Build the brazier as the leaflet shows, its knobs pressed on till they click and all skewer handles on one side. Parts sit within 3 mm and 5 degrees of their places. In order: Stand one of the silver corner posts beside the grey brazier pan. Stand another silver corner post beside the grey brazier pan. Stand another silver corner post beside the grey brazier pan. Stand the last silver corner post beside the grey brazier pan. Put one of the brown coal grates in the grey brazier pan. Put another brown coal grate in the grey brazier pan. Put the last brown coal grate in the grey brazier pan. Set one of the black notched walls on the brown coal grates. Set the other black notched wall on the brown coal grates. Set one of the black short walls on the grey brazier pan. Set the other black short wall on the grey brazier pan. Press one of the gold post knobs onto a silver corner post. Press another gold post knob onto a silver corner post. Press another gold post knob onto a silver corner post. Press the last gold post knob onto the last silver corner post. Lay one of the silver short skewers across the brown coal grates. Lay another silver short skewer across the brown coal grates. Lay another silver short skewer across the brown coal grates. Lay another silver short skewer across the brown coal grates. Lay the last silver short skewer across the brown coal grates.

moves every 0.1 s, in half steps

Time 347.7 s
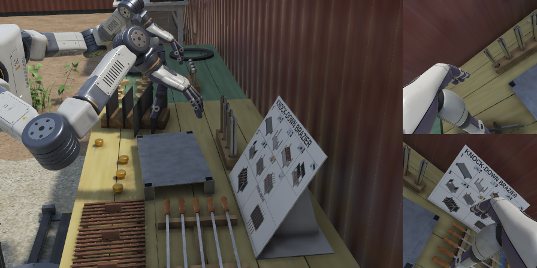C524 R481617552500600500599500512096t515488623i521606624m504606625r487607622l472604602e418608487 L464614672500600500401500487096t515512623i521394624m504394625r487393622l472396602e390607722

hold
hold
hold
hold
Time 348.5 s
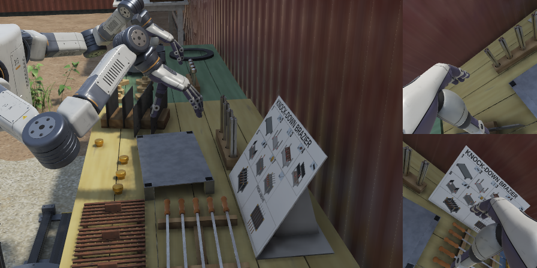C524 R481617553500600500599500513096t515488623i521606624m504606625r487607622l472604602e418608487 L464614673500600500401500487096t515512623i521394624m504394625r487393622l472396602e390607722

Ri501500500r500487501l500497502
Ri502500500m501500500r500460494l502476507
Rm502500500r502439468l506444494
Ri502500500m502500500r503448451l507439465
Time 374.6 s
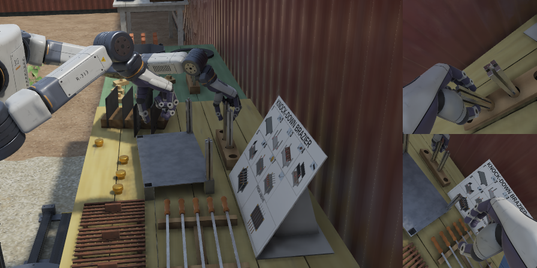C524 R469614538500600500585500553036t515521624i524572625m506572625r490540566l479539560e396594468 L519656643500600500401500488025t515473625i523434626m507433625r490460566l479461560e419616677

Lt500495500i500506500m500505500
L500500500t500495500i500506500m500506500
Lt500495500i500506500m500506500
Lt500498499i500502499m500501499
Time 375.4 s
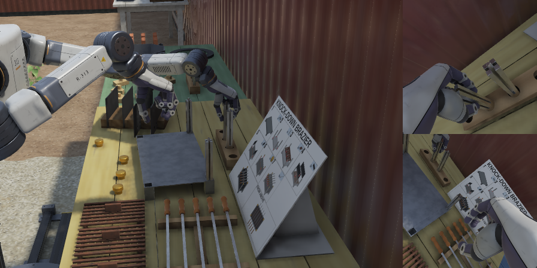C524 R469614538500600500585500553036t515521624i524572625m506572625r490540566l479539560e396594468 L519656643500600501401500488015t515468624i524439626m506438625r490460564l479461557e419617677

L500488500r500500497l501499497
L500476500
L500456500r500500497
L496444498500502500500r500499497l500500498
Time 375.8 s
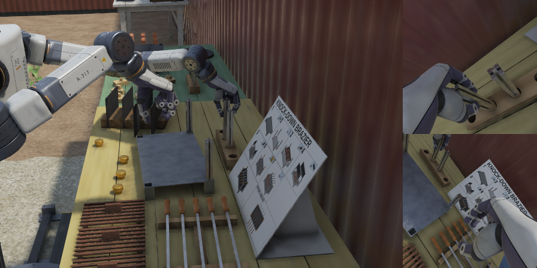C524 R469614538500600500585500553036t515521624i524572625m506572625r490540566l479539560e396594468 L519653644500600501401500488015t515468624i523439626m506439625r490460561l479460555e420615677

L484446496500506500500
L466462490502512499500r500499497l500500498
L445476481502520499500
L425484472500526500500
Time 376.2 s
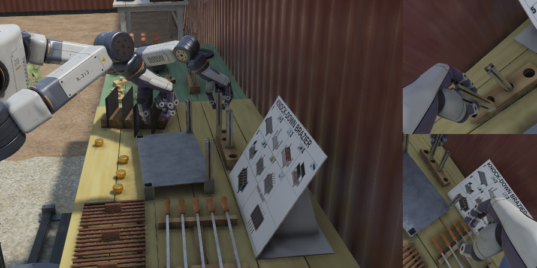C524 R469614538500600500585500553036t515521624i524572625m506572625r490540566l479539560e396594468 L512644641501600501400501497015t515468624i523439626m506439625r490459558l479460552e418615683

L418488463500532500500r500499498l500499499e470520552
L415488455502536499500e470516548
L420490450502536499500e477516532
L421492444500538500500e482514525
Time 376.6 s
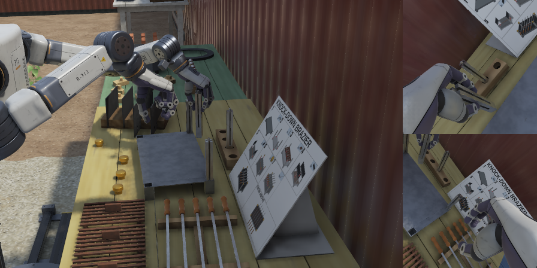C524 R469614538500600500585500553036t515521624i524572625m506572625r490540566l479539560e396594468 L493642631503600502403502525015t515468624i523439626m506439625r490458556l478459551e412619692

L428494440500538500500e487510517
L431494438500538500500e492508507
L435494434500538500500e497508499
L439494432499538498500e502506492
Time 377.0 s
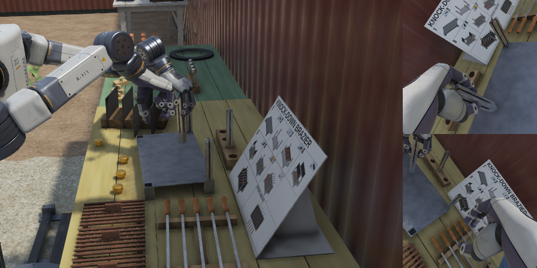C524 R469614538500600500585500553036t515521624i524572625m506572625r490540566l479539560e396594468 L478642618504600501414503550015t515468624i523439626m506439625r490458556l478459551e410621694

L444496428499538498500e505506485
L448494426499538498500e509504481
L450496423500538500500
L453496421500536500500
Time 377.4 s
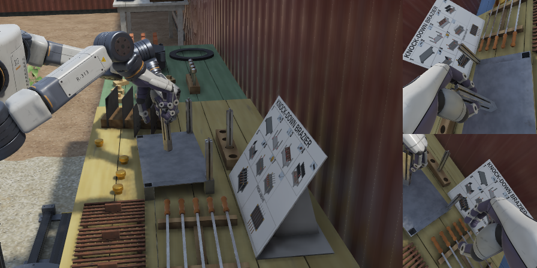C524 R469614538500600500585500553036t515521624i524572625m506572625r490540566l479539560e396594468 L469641604506600500428504570015t515468624i523439626m506439625r490458556l478459551e412622690

L460496419499536498500
L463496417499536498500t501481494m500508497r499499500l500499500
L466498415499536498500
L472498412499536498500
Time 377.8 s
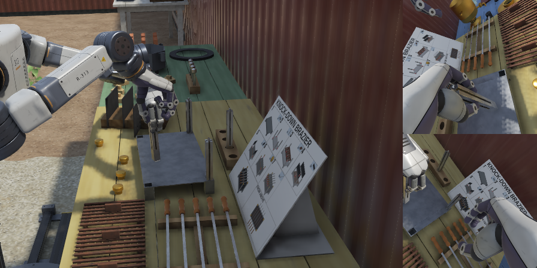C524 R469614538500600500585500553036t515521624i524572625m506572625r490540566l479539560e396594468 L461641587506600498449505586015t515468624i523439626m507438625r490457556l478458551e416623680

L479500408499536498500
L483502408499536498500
L490506416499530498500
L494508427499526498500
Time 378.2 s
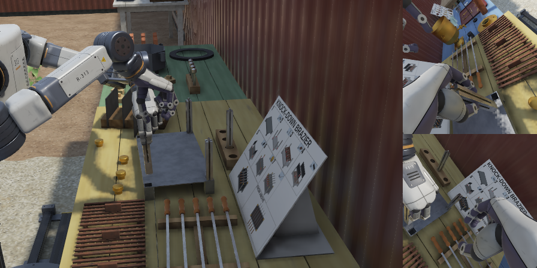C524 R469614538500600500585500553036t515521624i524572625m506572625r490540566l479539560e396594468 L457643566507600496475505597015t514468624i523439626m507438625r489457556l478458551e420622665

L498510450499518498500
L501510469497510499500
L500506488
hold
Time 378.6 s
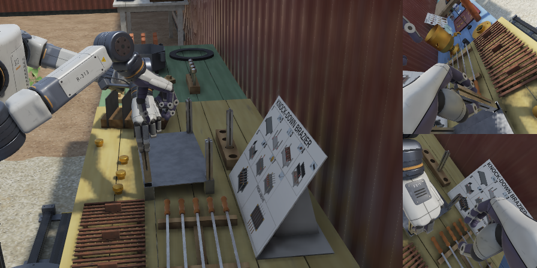C524 R469614538500600500585500553036t515521624i524572625m506572625r490540566l479539560e396594468 L457645560507600495481506598015t514468624i523439626m507438625r489457556l478458551e421622658

hold
hold
L500498500
L498502501498496497500
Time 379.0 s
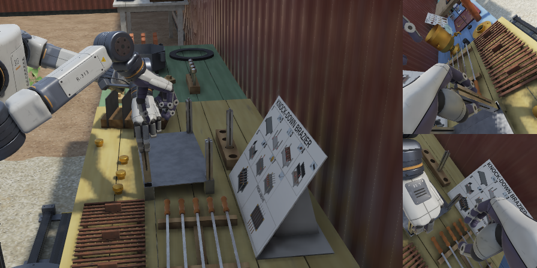C524 R469614538500600500585500553036t515521624i524572625m506572625r490540566l479539560e396594468 L457645560507600495481507598015t514468624i523439626m507438625r489457556l478458551e421622658

L498508501496492493500
L497508502494494494500
L497504499
L497502499
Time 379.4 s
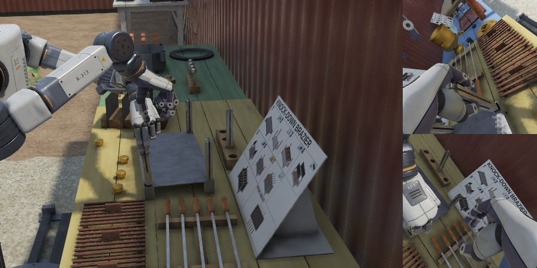C524 R469614538500600500585500553036t515521624i524572625m506572625r490540566l479539560e396594468 L457647560510599492478510597015t514468624i523439626m507438626r489457556l478458551e420625660

L497500502
L497500502
L498498501502500503500
L503498498504500507500
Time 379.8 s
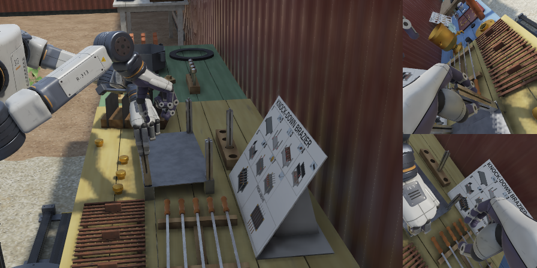C524 R469614538500600500585500553036t515521624i524572625m506572625r490540566l479539560e396594468 L456647560509599493478509597015t514468624i523439626m507438625r489457556l478458551e419625660

L509498495507500508500
L508500493507500508500e508478486
L506500494e509476492
L507502496502500503500e506480499
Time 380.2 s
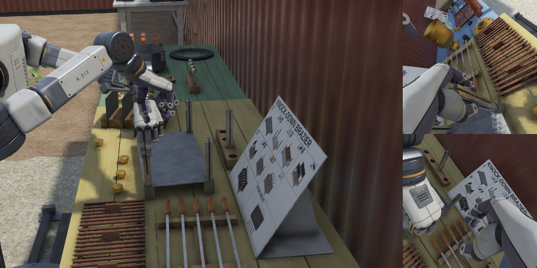C524 R469614538500600500585500553036t515521624i524572625m506572625r490540566l479539560e396594468 L458648559505600497477504597015t514468624i523439626m507438625r489457556l478458551e421621658

L503506498e504486500
L502506499e502492503
L500508500e500498504
L500510500
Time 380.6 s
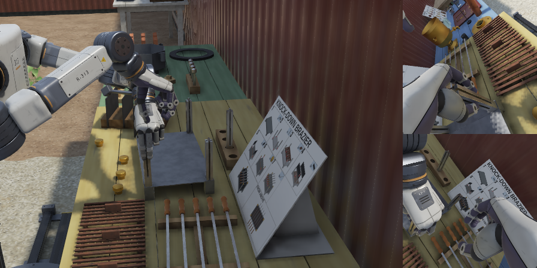C524 R469614538500600500585500553036t515521624i524572625m506572625r490540566l479539560e396594468 L458650559503600497477504597015t514468624i523439626m507438626r489457556l478458551e422620658

L500510500
L498510501
L498508501
L500510500
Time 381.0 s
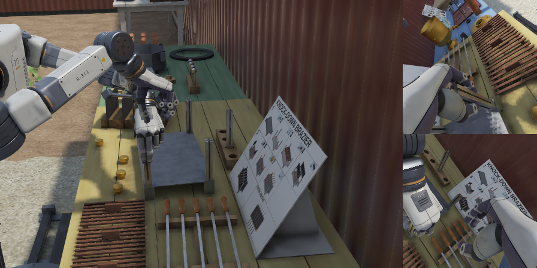C524 R469614538500600500585500553036t515521624i524572625m506572625r490540566l479539560e396594468 L458653559503600497477504597015t514468624i523439626m507438626r489457556l478458551e421621658

L500508500t503482494i499511496m499509496
L500508500
L500508500
L500510500
